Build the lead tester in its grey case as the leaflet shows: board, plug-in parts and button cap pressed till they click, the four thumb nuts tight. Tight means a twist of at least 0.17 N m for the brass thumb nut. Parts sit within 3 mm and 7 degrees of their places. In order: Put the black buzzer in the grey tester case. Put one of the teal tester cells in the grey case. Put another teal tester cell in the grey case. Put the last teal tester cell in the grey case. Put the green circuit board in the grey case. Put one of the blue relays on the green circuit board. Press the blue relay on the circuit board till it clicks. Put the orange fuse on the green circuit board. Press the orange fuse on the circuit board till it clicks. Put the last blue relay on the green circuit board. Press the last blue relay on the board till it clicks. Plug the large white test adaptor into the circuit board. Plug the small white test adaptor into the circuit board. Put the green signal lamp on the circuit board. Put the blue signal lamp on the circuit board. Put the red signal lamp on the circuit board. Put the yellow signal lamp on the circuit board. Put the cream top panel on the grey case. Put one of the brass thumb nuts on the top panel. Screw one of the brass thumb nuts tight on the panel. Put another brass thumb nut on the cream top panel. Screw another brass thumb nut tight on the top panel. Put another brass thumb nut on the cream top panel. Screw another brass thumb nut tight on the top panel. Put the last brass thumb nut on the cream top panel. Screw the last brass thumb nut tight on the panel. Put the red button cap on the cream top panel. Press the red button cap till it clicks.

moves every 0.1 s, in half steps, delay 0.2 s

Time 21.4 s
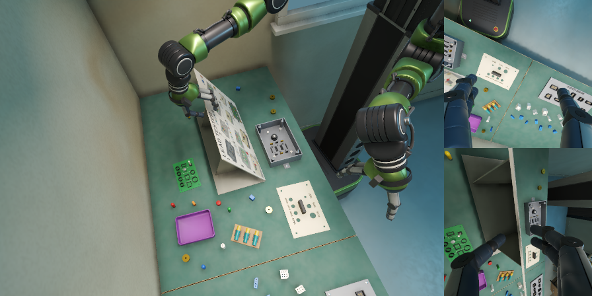C559 R471670391549586514583450522040t500471646i512528647m488528647e525603443 L579667311500600500556500417126t500575645i512426647m488426647e623629391

Rt500505500i500495500m500494500
Rt500505500i500495500m500494500
Rt500505500i500495500m500494500
Rt500505500i500495500m500494500
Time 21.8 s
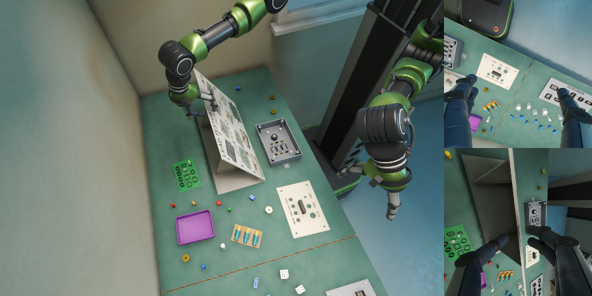C559 R471670391548586514583450522027t500477646i512521647m488521647e525603443 L579667311500600500556500417126t500575645i512426647m488426647e623629391

Rt500505500i500495500m500494500
Rt500505500i500495500m500494500
Rt500505500i500495500m500494500
Rt500505500i500495500m500494500
